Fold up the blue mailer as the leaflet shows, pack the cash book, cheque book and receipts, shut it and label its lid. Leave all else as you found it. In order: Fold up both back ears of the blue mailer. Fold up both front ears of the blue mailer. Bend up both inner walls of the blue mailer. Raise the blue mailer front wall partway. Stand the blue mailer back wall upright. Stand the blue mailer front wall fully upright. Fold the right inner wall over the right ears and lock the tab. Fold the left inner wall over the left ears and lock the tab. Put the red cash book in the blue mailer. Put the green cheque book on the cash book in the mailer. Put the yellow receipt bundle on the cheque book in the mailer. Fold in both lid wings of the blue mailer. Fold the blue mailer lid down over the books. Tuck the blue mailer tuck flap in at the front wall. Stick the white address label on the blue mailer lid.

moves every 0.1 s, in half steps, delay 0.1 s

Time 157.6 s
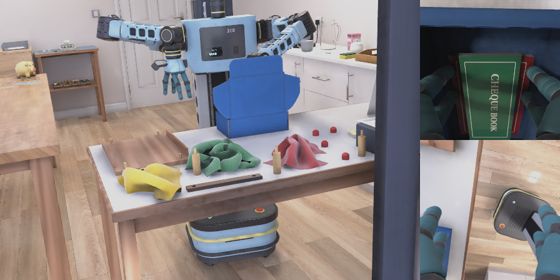C516 R463585716500600500449500586112t519434631i519566631m481566631r481434631e398523756 L540612697500600500528500404086t519551631i519449631m481449631r481550631e589533751

R504498502 L494384526
L518392533
R503498499 L561416540500502500500
R504498500 L608448543502504501500e588468557
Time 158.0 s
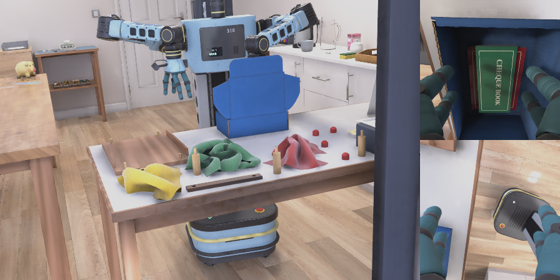C516 R463585716500600500449500586112t519434631i519566631m481566631r481434631e398523756 L540596701500600499528499404086t519551631i519449631m481449631r481550631e593525754

L641474543502506501500
R504498500 L658492544503506499500
L665500545503506499500
R503500499 L666504546501506498500
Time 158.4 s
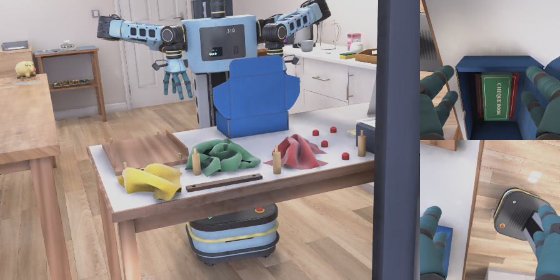C516 R464585716500600500449500586112t519434631i519566631m481566631r481434631e399523755 L560590707500600499526499403086t519551631i519449631m481449631r481550631e609521765

L667504544501508498500
L669504545501508498500
R502498501 L669504545e562524594
R502498501 L669504545501506498500e551526589
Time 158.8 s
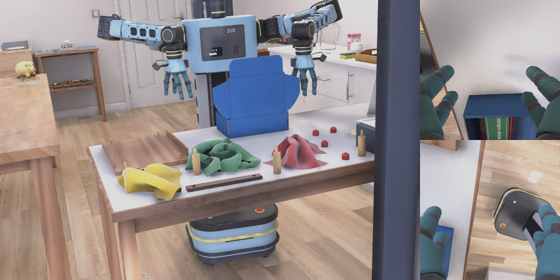C516 R464585715500600500449500586112t519434631i519566631m481566631r481434631e399522755 L587590714500600499522499402086t519551631i519449631m481449631r481550631e624524780

R503498499 L669504545501506498500e542528584
L669506545501508498500e533528575
Re506492496 L668506547e524526565
R502500501 L639504539501506498500
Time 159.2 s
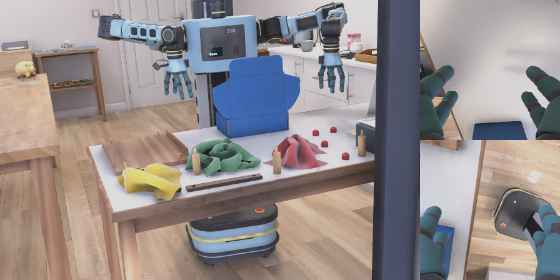C516 R465585715500600500449500586112t519434631i519566631m481566631r481434631e399522755 L614591720499600499518499402086t519551631i519449631m481449631r481550631e632529795

L589502527
hold
hold
hold
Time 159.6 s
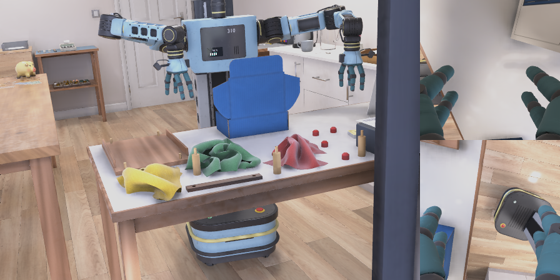C516 R465585715500600500449500586112t519434631i519566631m481566631r481434631e400521755 L632591725499600500516500401086t519551631i519449631m481449631r481550631e634531802

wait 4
L497500501
hold
hold
L497498501
hold
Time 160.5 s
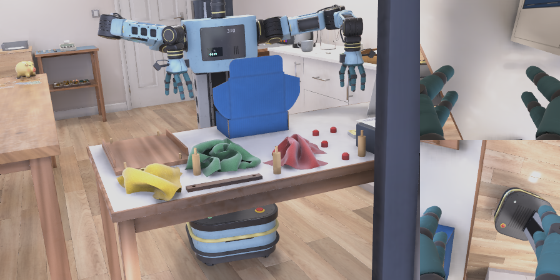C516 R465585715500600500449500586112t519434631i519566631m481566631r481434631e400521755 L632591725500600500516500401086t519551631i519449631m481449631r481550631e634531802

hold
B502498500
B509492499
B518484497
B527476495
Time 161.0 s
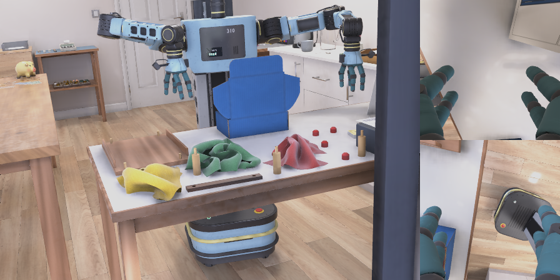C516 R464585713500600500449500586112t519434631i519566631m481566631r481434631e399521753 L631591722500600499516499401086t519551631i519449631m481449631r481550631e633531800

B534469494
B540463494
B544459493
B546457493
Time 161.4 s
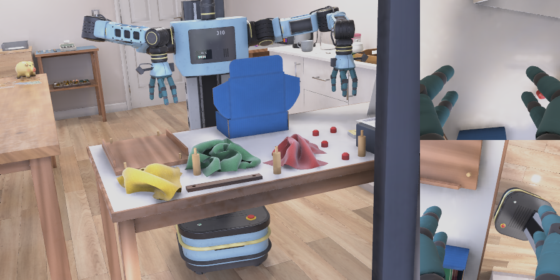C516 R450585695500600500450500587112t519434631i519566631m481566631r481434631e387521739 L617591701500600500514500401086t519551631i519449631m481449631r481550631e622531781

L499498502 B546457493
B545459493
B541463493
B535468494
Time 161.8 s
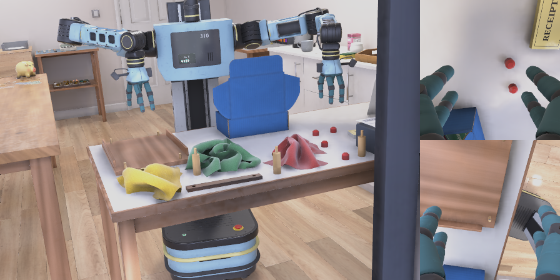C516 R432586673500600500452500588112t519434631i519566631m481566631r481434631e370521718 L599591676500600500511500401086t519551631i519449631m481449631r481550631e606531756

B528474496
B521481497
B512490498
hold
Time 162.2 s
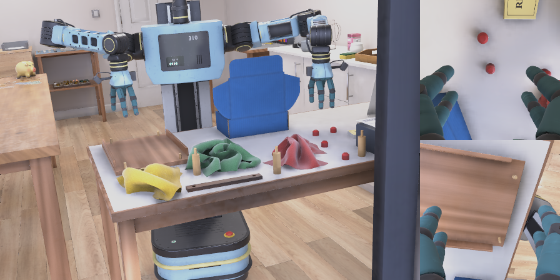C516 R421586661501600500453500589112t519434631i519566631m481566631r481434631e359521706 L588591662500600500510500401086t519551631i519449631m481449631r481550631e596531740

hold
hold
hold
hold
